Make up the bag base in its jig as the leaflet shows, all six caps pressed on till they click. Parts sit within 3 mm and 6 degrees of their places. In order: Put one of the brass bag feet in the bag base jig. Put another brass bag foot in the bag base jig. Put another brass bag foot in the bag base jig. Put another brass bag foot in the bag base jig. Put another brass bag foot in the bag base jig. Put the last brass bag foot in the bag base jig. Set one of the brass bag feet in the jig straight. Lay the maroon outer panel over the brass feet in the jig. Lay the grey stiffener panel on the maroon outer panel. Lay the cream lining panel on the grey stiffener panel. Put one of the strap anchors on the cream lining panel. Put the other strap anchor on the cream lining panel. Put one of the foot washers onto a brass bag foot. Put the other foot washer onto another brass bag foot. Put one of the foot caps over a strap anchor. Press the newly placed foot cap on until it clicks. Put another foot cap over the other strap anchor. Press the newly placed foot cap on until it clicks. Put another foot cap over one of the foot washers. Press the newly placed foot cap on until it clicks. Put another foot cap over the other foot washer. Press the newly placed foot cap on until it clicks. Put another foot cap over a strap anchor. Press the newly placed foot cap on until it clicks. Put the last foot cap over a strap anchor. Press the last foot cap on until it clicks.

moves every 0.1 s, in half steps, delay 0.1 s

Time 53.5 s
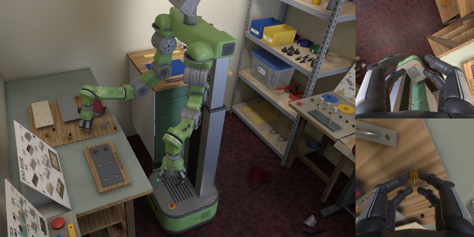C538 R377798610483599502489500401015t518484646i518515646m482512645r482489645e453749649 L505774493500600500401500510040t518528647i518472646m482472646r482528646e525737563

Ri500492498
hold
Rt500506498
hold
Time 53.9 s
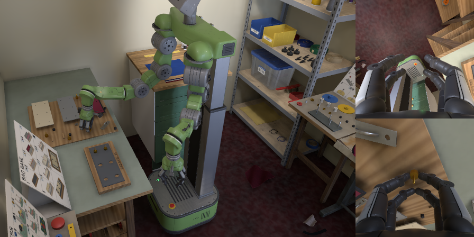C538 R377798610483599502489500401015t518484646i518515646m482508644r482493644e453749649 L505774493500600500401500510040t518528647i518472646m482472646r482528646e525737563

hold
R502488501
R504476499
R511460487500496500500
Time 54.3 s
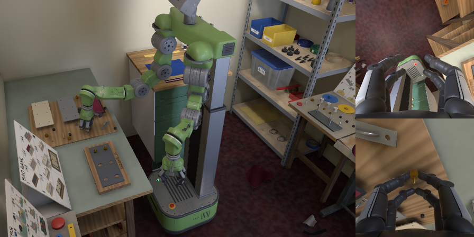C538 R377797610483599502489500401015t518484646i518515647m482508644r482493644e453748649 L505774493500600500401500510040t518528647i518472646m482472646r482528646e525737563

R520448469500490500500
R535444447500486500500
R548450428500482500500
R555462416500478500500
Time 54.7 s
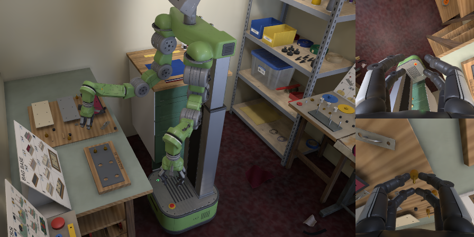C538 R381787604483598500495500400015t518484646i518515647m482508644r482493644e453745646 L505774493500600500401500510040t518528647i518472646m482472646r482528646e525737563

R557474413500478500500
R558484411500478500500
R560492410499478498500
R560496412499478498500
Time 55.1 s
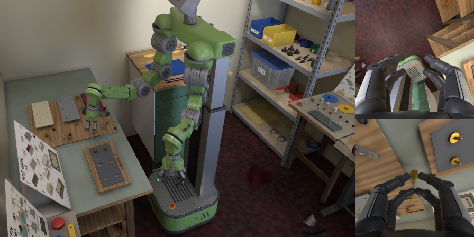C538 R393781585482598498511500401015t518484646i518515647m482508644r482493644e456742638 L505774493500600500401500510040t518528647i518472646m482472646r482528646e525737563

R560498412498478501500
R560500412498478501500
R560504412498478499500
R560508412498480499500
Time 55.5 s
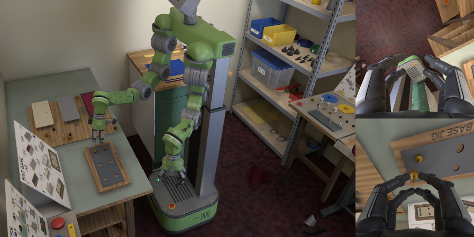C538 R405781565483598496527501404015t518484646i518515647m482508644r482493644e459740629 L505774493500600500401500510040t518528647i518472646m482472646r482528646e525737563

R560510417498480501500
R552514427498484501500
R543520440498488501500
R529520463498492499500
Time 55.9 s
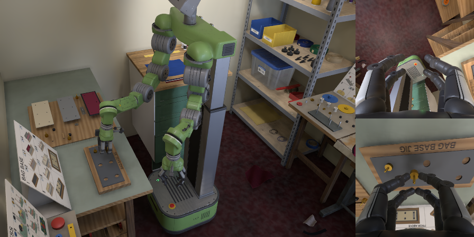C538 R417784547484598494540501408015t518484646i518515647m482508644r482493644e462737619 L505774493500600500401500510040t518528647i518472646m482472646r482528646e525737563

R514516484
R505510496498498501500
hold
hold
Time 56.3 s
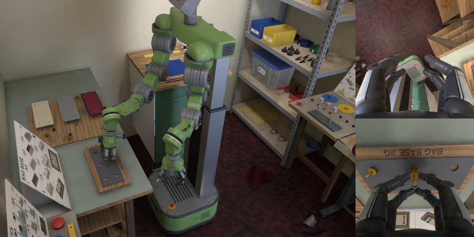C538 R421788541484599493543500410015t518484646i518515647m482508644r482493644e463736616 L505774493500600500401500510040t518528647i518472646m482472646r482528646e525737563

hold
hold
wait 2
R499498504
hold
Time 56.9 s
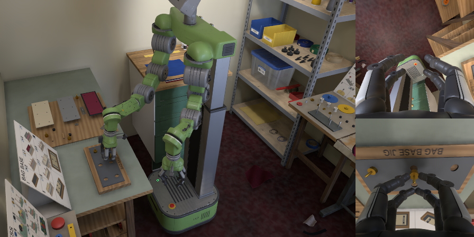C538 R421788541484598493543500410015t518484646i518515647m482508644r482493644e463737616 L505774493500600500401500510040t518528647i518472646m482472646r482528646e525737563

hold
R501498502
hold
R501502502
R499512504499500498500
R499518504
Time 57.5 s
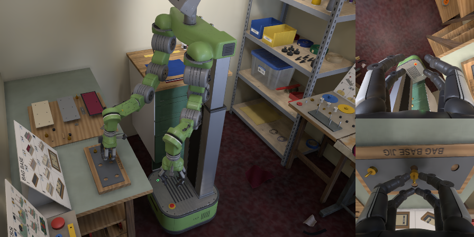C538 R421788541484598493543500410015t518484646i518515647m482508644r482493644e463737616 L505774493500600500401500510040t518528647i518472646m482472646r482528646e525737563

R499518502
R501516502
R501510502
R503506503
